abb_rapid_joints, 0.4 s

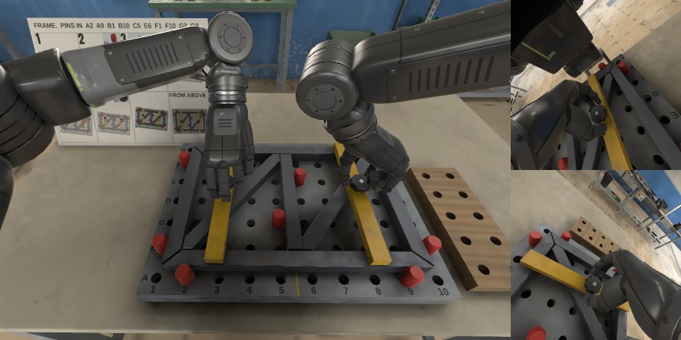R joints 135 25 -123 110 109 -103 165, 418 -193 105, -1 0 -100, -8 -100 0, 39, tips 14 19 124, 24 74 125, 7 74 125, -10 40 65, -22 40 58. L joints 107 17 -93 79 133 -108 -112, 420 57 105, 0 0 -100, 100 1 0, 40, tips 15 -20 124, 24 -74 126, 7 -75 126, -10 -40 66, -21 -39 58. Torso joints 210. Base. Head 0 41. Camera 141 -1 443, 67 0 -74, 0 -100 0
T_ROB_R: MoveAbsJ [135.0,24.7,-123.0,110.0,109.4,-102.6,164.6], vmax, fine, tool0;
T_ROB_R: g_MoveTo 39.5;
T_ROB_R: Set_thumb [14.4,19.4,124.4];
T_ROB_R: Set_index [23.7,74.2,125.1];
T_ROB_R: Set_middle [6.6,73.6,125.3];
T_ROB_R: Set_ring [-9.8,40.5,65.5];
T_ROB_R: Set_little [-21.7,39.6,58.4];
T_ROB_L: MoveAbsJ [106.9,17.2,-92.6,78.7,133.0,-107.9,-111.6], vmax, fine, tool0;
T_ROB_L: g_MoveTo 39.6;
T_ROB_L: Set_thumb [14.9,-19.7,124.3];
T_ROB_L: Set_index [24.2,-74.1,125.6];
T_ROB_L: Set_middle [6.6,-74.5,125.5];
T_ROB_L: Set_ring [-10.2,-40.1,65.5];
T_ROB_L: Set_little [-21.2,-39.2,58.4];
Set_torso [209.5];
Set_base [0.0,0.0,0.0];
Set_head [0.0,40.6];

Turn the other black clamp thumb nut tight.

T_ROB_R: MoveAbsJ [138.4,32.9,-121.3,125.3,90.1,-94.1,138.3], vmax, fine, tool0;
T_ROB_R: g_MoveTo 39.4;
T_ROB_R: Set_thumb [14.6,19.4,124.4];
T_ROB_R: Set_index [23.6,74.3,125.1];
T_ROB_R: Set_middle [6.6,73.1,125.3];
T_ROB_R: Set_ring [-9.8,40.5,65.4];
T_ROB_R: Set_little [-21.0,39.2,59.5];
T_ROB_L: MoveAbsJ [108.4,28.5,-93.9,88.4,136.1,-86.4,-82.2], vmax, fine, tool0;
T_ROB_L: Set_thumb [15.0,-19.1,124.4];
T_ROB_L: Set_index [24.2,-74.7,125.5];
T_ROB_L: Set_middle [6.6,-75.0,125.5];
T_ROB_L: Set_ring [-10.3,-40.1,65.6];
T_ROB_L: Set_little [-21.6,-39.4,59.6];
Set_torso [208.5];
Set_base [-0.1,0.0,0.0];
Set_head [0.1,40.6];
